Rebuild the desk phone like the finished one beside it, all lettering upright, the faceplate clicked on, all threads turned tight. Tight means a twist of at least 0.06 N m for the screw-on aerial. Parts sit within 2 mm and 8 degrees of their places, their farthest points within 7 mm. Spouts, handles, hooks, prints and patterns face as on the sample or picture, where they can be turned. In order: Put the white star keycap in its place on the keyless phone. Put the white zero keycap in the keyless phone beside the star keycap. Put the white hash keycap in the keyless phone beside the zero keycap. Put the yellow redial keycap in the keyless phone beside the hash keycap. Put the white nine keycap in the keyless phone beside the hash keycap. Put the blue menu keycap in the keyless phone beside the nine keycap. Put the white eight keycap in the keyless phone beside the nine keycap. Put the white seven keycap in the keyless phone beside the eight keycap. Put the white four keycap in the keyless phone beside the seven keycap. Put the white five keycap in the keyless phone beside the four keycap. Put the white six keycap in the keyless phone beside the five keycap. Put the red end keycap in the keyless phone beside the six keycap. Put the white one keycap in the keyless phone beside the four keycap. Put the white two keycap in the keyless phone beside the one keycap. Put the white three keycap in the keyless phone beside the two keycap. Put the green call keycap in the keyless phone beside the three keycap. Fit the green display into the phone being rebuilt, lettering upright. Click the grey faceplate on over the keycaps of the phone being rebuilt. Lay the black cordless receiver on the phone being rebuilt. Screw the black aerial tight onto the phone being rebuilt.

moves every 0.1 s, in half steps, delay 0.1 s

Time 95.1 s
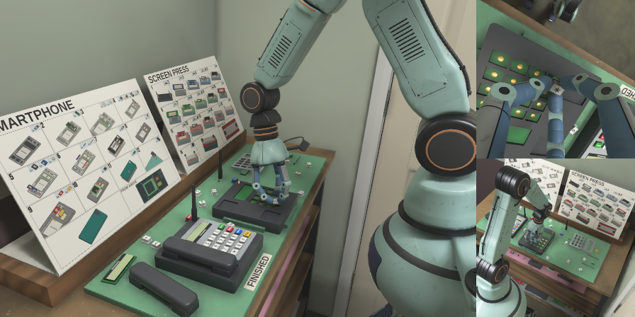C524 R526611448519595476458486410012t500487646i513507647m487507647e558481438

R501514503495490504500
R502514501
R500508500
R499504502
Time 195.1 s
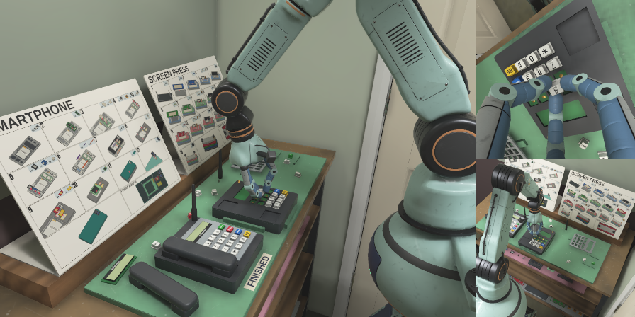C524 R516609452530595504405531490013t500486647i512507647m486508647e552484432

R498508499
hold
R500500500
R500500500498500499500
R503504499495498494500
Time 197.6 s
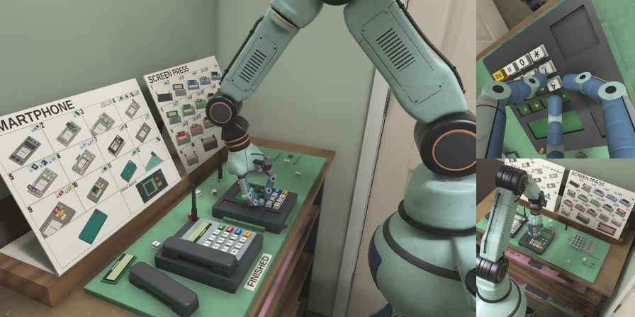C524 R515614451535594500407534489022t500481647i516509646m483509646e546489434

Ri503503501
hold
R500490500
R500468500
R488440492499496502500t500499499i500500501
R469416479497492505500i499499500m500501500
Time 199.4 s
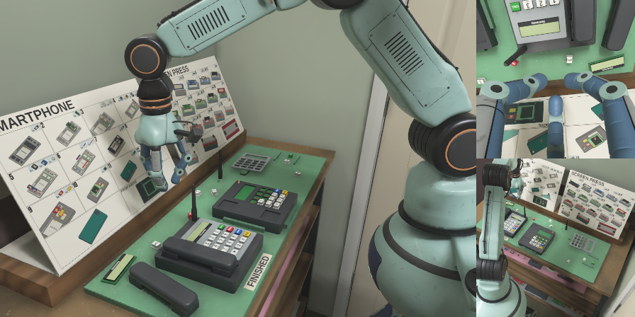C524 R462587417503600501413503451023t500481646i517510647m483510646e540492418

R487608494
R497582501
R501548503
R502520501
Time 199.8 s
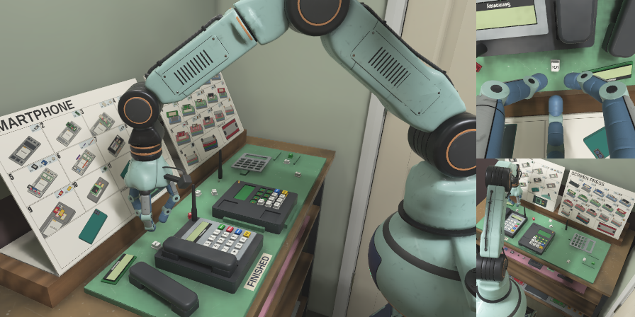C524 R457608414500600501414500448023t500481646i517510647m483510646e531501417

hold
hold
hold
R500512500
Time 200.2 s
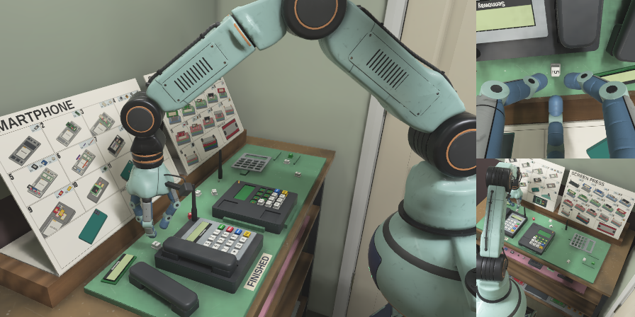C524 R457610414499600500414500449023t500481646i517510647m483510646e531502417

R500526500500502500500
R502536501500504500500
R502538501
R500534500500502500500
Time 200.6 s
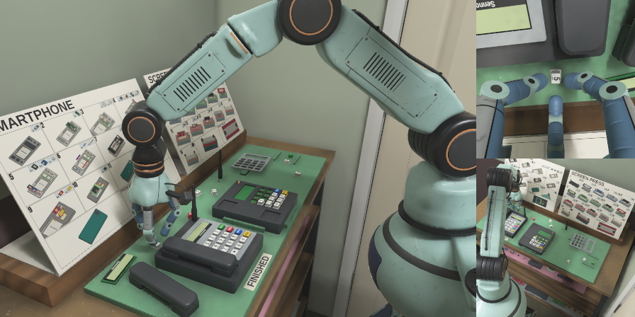C524 R457616414499600500413500450023t500481646i517510647m483510646e529504417

R500524500
R500514500
hold
hold
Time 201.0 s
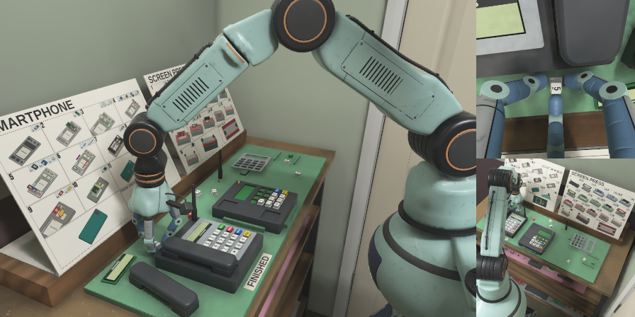C524 R457621414499600500413500451023t500481646i517510647m483510646e527507417

hold
Rt500504500i495497500m504498500
hold
Rt500504500i495497500m504498500
Rt500504500i495497500m504497500
Rt500499500i499499499m504497500
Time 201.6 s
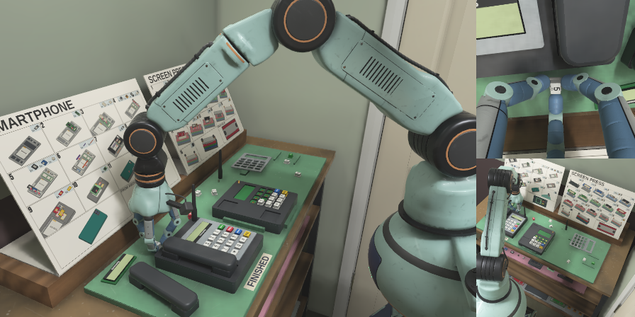C524 R457621414499600500413500451015t500484646i513508647m486508646e527507417

Rt500501500i498499499m501500500
Rt500503498i496497497m502499498
Ri496498498m502499498
Rt500503499
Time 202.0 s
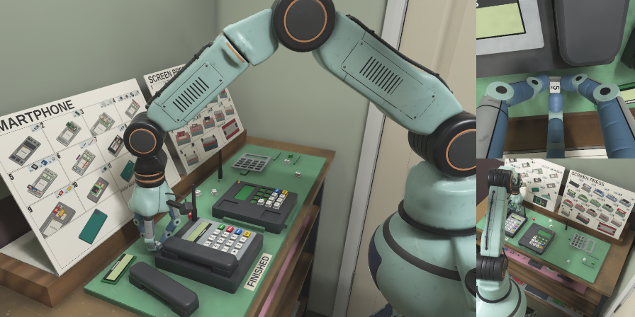C524 R457621414499600500413500451013t500484647i512507647m488507647e527507417

hold
Ri497497499
hold
hold
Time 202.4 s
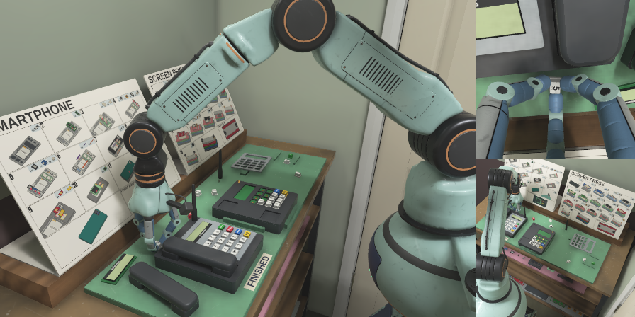C524 R457621414499600500413500451012t500485647i511507647m488507646e527507417

R500482500
R500458500
R501424498
R503394499500502500500
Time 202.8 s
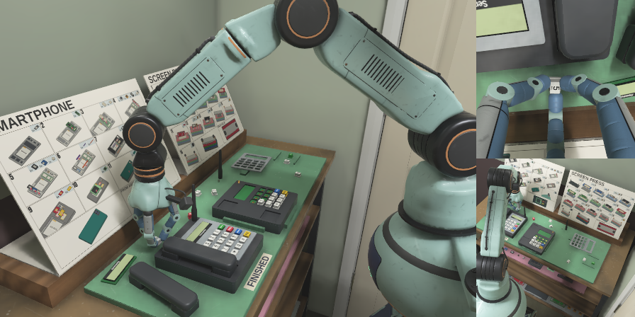C524 R457616414499600500413500451012t500485647i511507647m488507646e529504417

R519386508498508499500
R539394517498516496500
R567428526496528495500
R588462534495540494500
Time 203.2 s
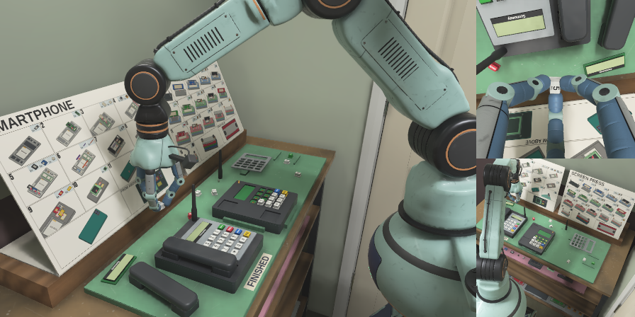C524 R462593416500600500410500456012t500485647i511507647m488507646e539492418

R598486540494544491500
R602498543492546490500
R601504544493548488500
R597506546495548487500
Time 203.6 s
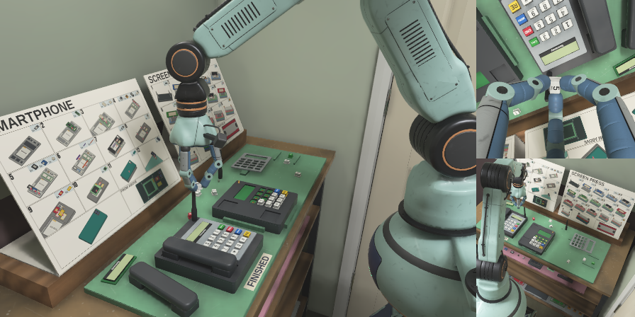C524 R483588424503600494401503487012t500485647i511507647m488507646e554481423

R589510551495550487500
R583516556496554485500
R572522561497556483500
R560526565497556483500
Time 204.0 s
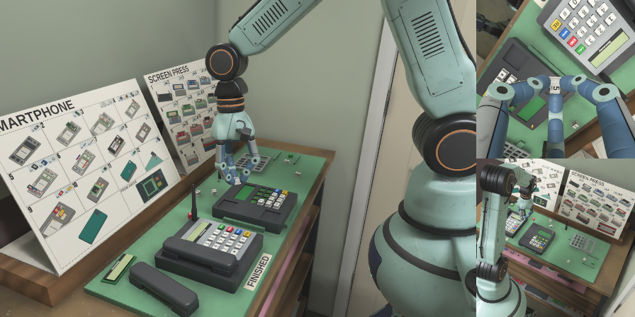C524 R503590435509599487404512525012t500485647i511507647m488507646e564476427

R549534570498558482500
R541540571499558480500
R534552567499552480500
R529564556501544481500
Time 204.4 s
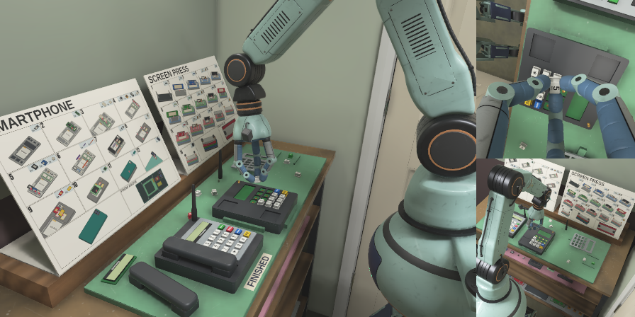C524 R515598450514597479426525563012t500485647i511507647m488507646e562478435

R517562531502526489500
R504550508
R500528500
hold
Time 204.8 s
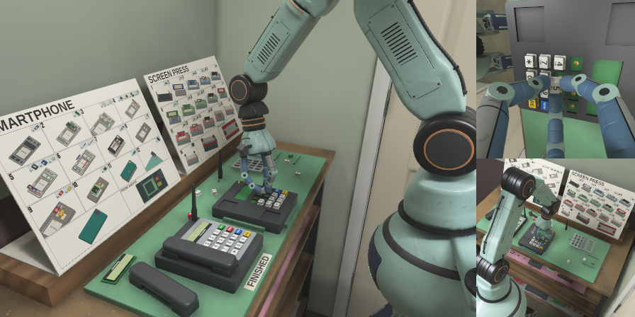C524 R519610457518595476444530577012t500485647i511507647m488507646e555485443

R500500500500500500500i498496499m501499500
hold
hold
R502506501498498506500
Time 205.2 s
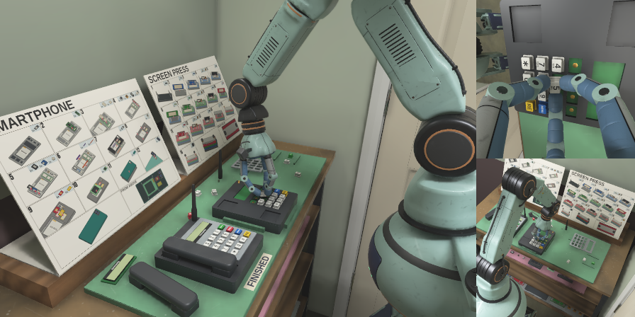C524 R519611457518595476444530577012t500485647i512507647m488507646e554485443

R503512502496496509500
R503512502
R500508500
R496504502
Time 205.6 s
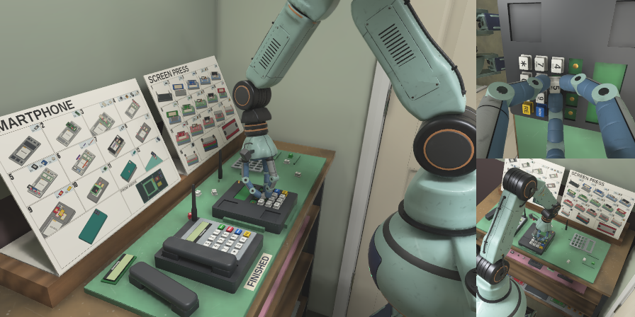C524 R519613458514596474441529576012t500485647i512507647m488507646e554486444

R495504507
R497504508499500502500
hold
hold
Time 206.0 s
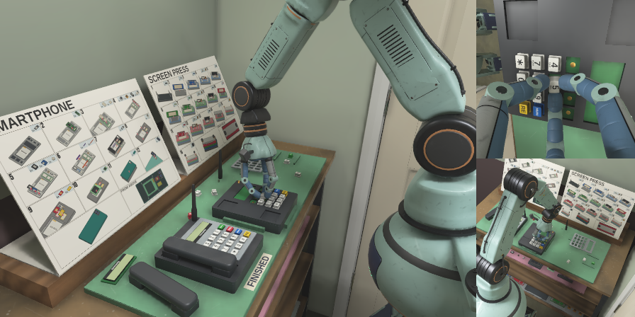C524 R518614459514596474441529575012t500484647i512506647m488506646e554486445

hold
Rt500502499i499499499
Rt500499500i500499500m500499500
Rt500498500i502501500m498501500
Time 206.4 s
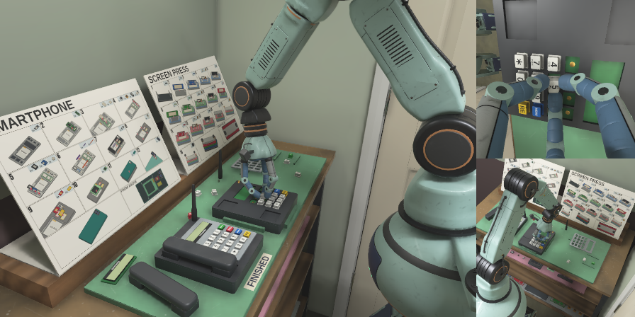C524 R518614459514596474441529575013t500483647i512505647m489506646e554486445

Rt500496500i504502500m496503500
Rt500495500i504503500m495503500
hold
Ri502501500m497502500
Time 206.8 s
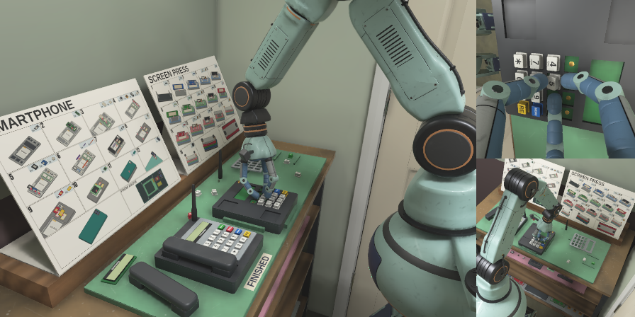C524 R518614459514596474441529575020t500481646i516508647m485507646e554486445

Rt500496501m498502500
Rt500499500m499502500
Rt500501500
Rm500502501
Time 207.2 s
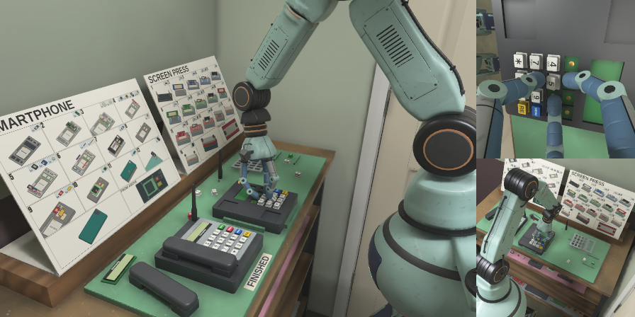C524 R518614459514596474441529575024t500478647i517508647m483508646e554486445

hold
hold
hold
hold
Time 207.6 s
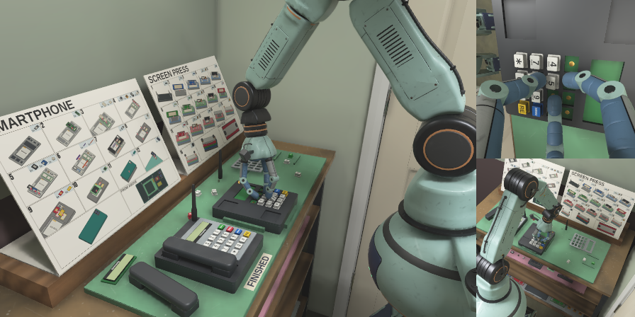C524 R519614459514596474441529575023t500479647i517508647m483508646e554486445

R502486504502496501500
R508472513501490503500
R526478537502472511500i502501500
R543492561505452518500t500501500i501502500
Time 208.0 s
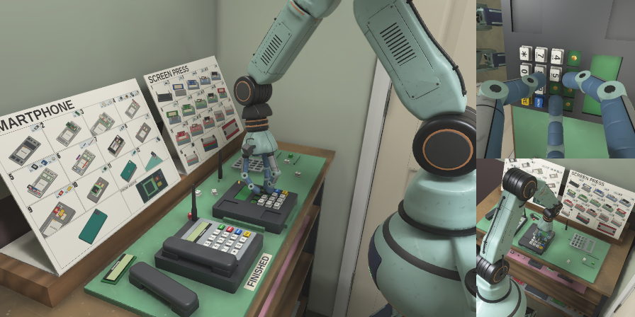C524 R520610461513596475436527572024t500479647i517508647m483510647e556485444

R551498571506444519500
R553500572508442517500
R551500574509442516500
R551500574510442514500
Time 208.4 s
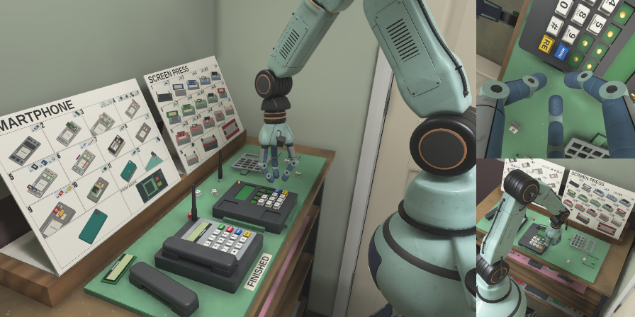C524 R531610477508598484409513539024t500480647i518510647m483510647e563482447

R551502574511440512500i499500500
R551502574511440512500
R550502573510440510500
R548500569512444508500
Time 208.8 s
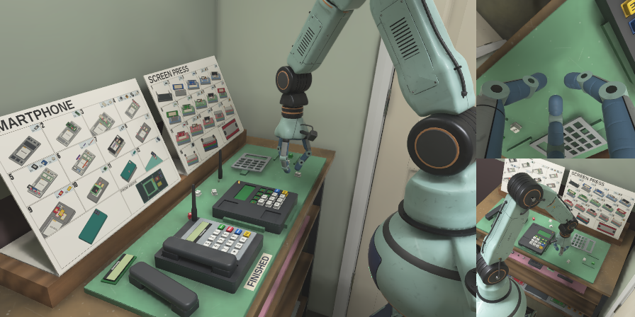C524 R542610494503600494400502496024t500480647i517510647m483510647e569480451

R537500552511456505500
R525502534508470503500
R510502517504486501500
hold
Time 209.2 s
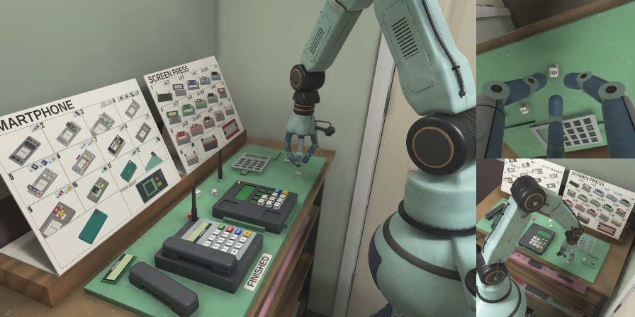C524 R549611504500600501406500467024t500480647i517510647m483510647e573480455

R500500500500500500500
hold
hold
R498512499
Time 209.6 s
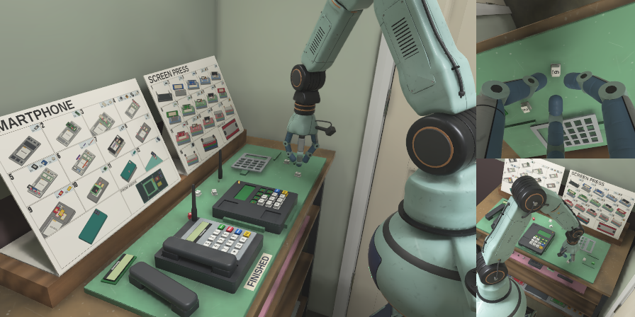C524 R549611504500600501406500467024t500480647i517510647m483510647e573481455

R500526500
R500536500500498500500
R500538500
R500534500
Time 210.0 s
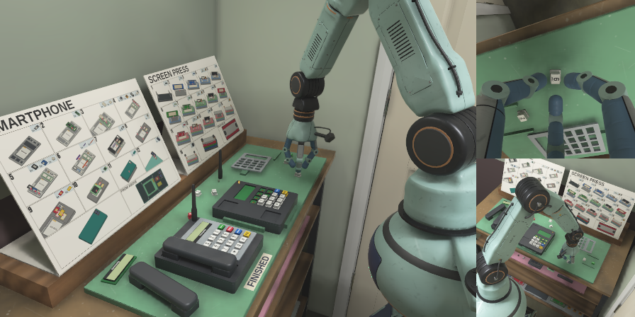C524 R549617504500600501406500466024t500480647i517510647m483510647e571483458

R500524500
R500512500
hold
hold
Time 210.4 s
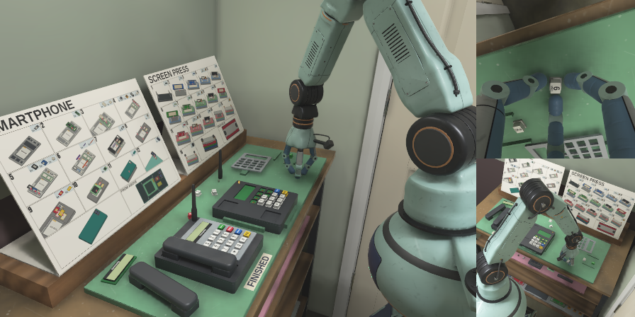C524 R549621504500600501406500466024t500480647i517510647m483510647e569486461

Rt500506500i495497500m504497500
hold
Rt500506500i495497500m505497500
Rt500506500i494497500m505497500
Rt500501500i499499499m503499500
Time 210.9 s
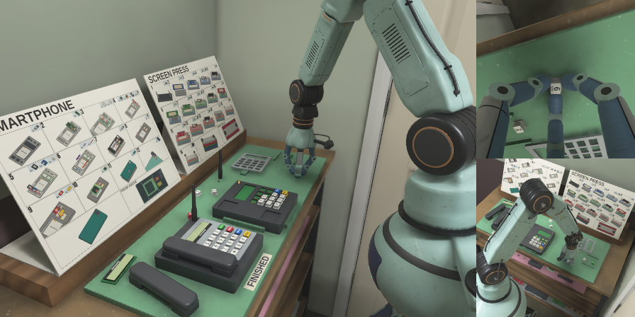C524 R549621504500600501406500466015t500485647i513508647m486508647e569486461

Rt500503498i495497497m503498498
hold
hold
Ri496497498
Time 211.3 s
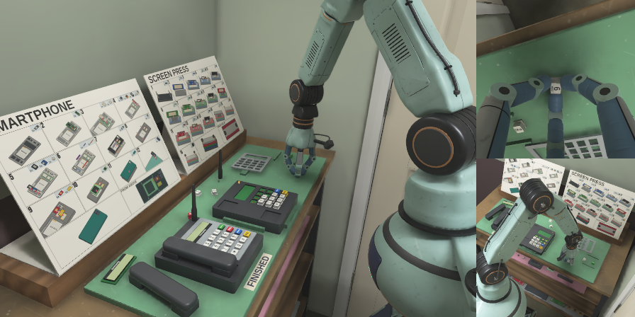C524 R549621504500600501406500466013t500486647i512507647m487507647e569486461

hold
hold
R500482500
R496462495498506499500
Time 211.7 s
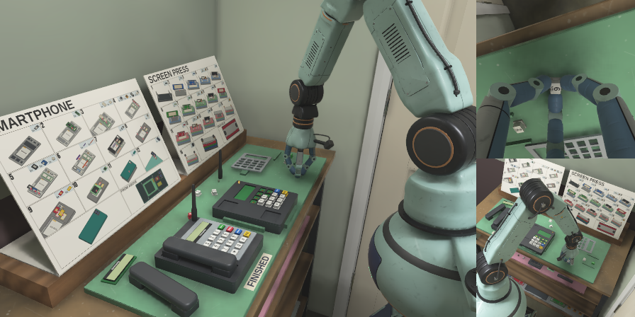C524 R549621504500600501406500466013t500486647i512507647m487507647e569486461

R480454469496526495500
R462458445491548492500
R451466433491560489500
R448472431490564486500
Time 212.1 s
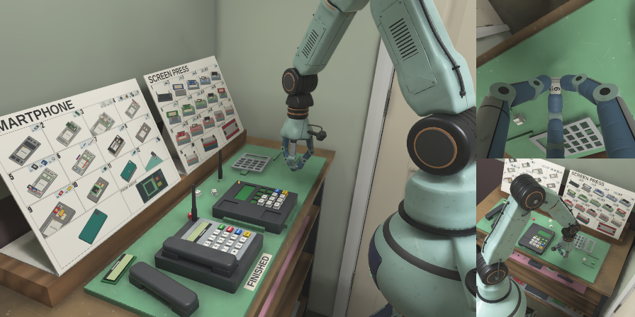C524 R544611496504600496401503491013t500486647i512507647m487507647e570481454

R449480429490564486500
R447486428491566484500
R449492426492566483500
R449496426494566481500
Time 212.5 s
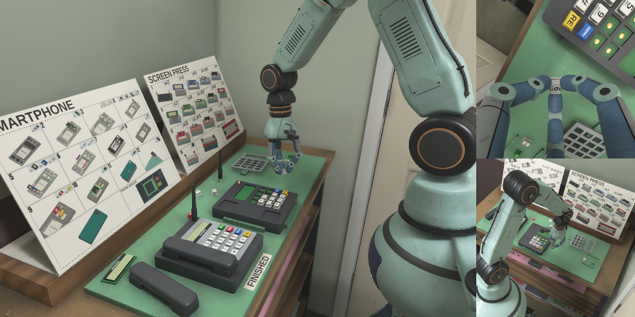C524 R533607480511599487409515538013t500486647i512507647m487507647e566480447

R447502428495564479500
R451508433495560479500
R467520453497542486500
R482528476498522492500
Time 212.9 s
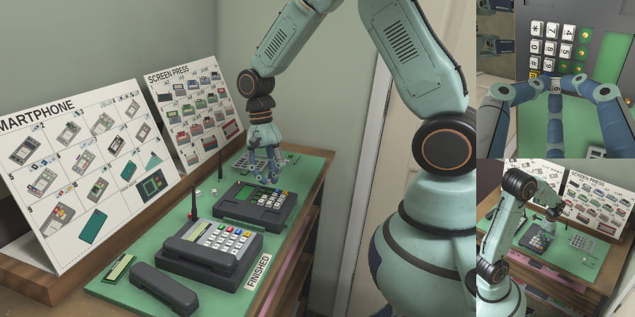C524 R522608464518596478438528573013t500486647i512507647m487507647e559483444

R494520491i497496498m503499499
R498508499499502502500
hold
hold
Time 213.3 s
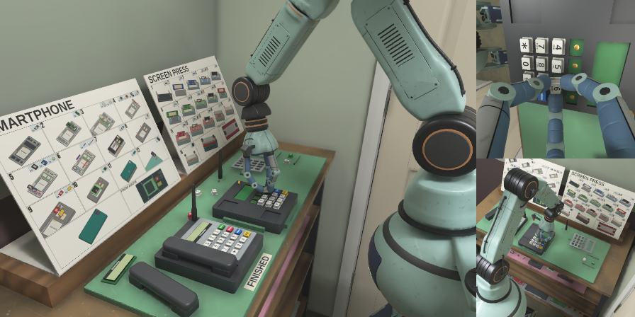C524 R521611462518595476443530577013t500486647i513507647m487507647e555486445

R502506501497500501500
R503510499496498499500
R500512500496498499500
R500510500
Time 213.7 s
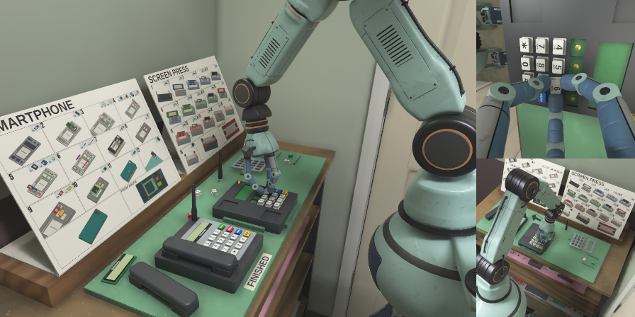C524 R521613462518595474443532576013t500486647i513507647m488507647e554486446

R499506504
R498502506
R498502506i496499499m502499499
hold
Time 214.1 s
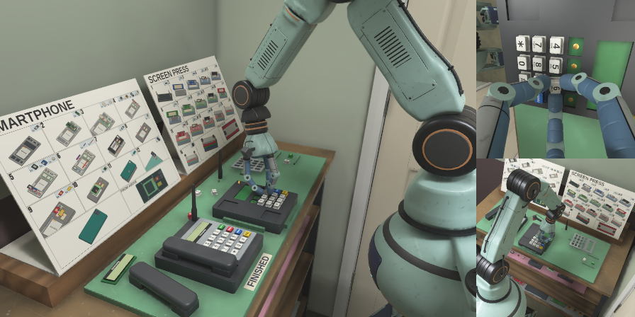C524 R521614463518595474443532575013t500485647i513506647m488506646e553488447

R499502502
hold
hold
Rt500502499i498499499m501500500
Rt500501500i501500500m500501500
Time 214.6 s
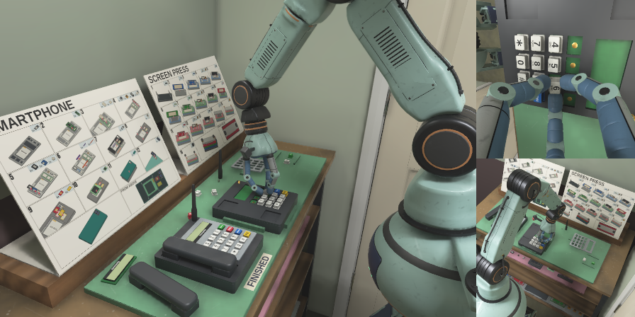C524 R521614463518595474443532575012t500485647i512507647m488506646e553488448

Rt500498500i502501500m498501500
Rt500496500i504502500m496502500
Rt500494499i505503499m495503500
Rt500496499
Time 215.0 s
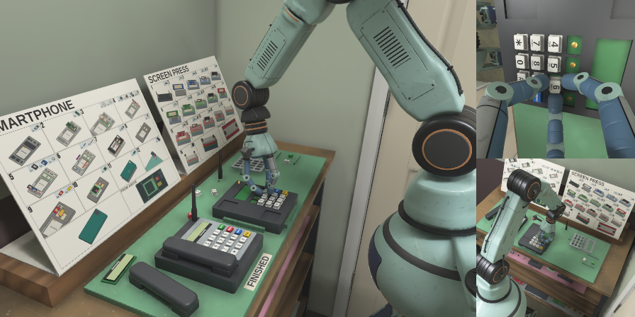C524 R521614464518595474443532575018t500482647i515508647m486508646e553488448

Rt500499500i502501500
hold
hold
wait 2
R497486498i500501500
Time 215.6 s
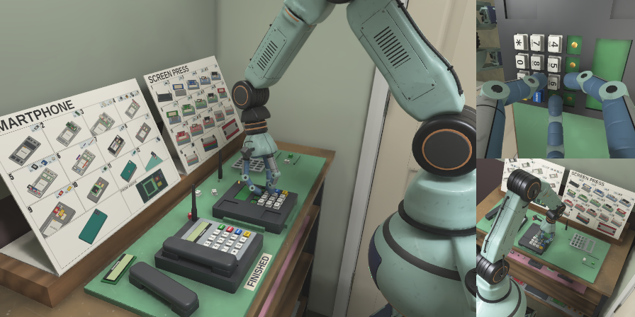C524 R521614464518595474443532575024t500480647i517510647m483510646e553488448

R489474495502498501500
R457478481505496506500
R423490467508492510500
R406498460509488511500
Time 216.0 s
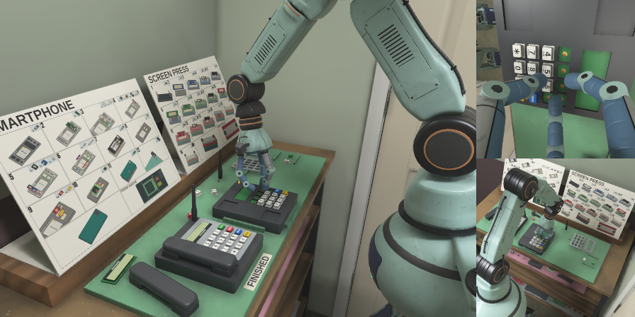C524 R514610461516596477440528575024t500480647i517510647m483510646e554486445

R400502458511488512500
R400502458511490515500
R403502458511490515500
R404502459511488512500
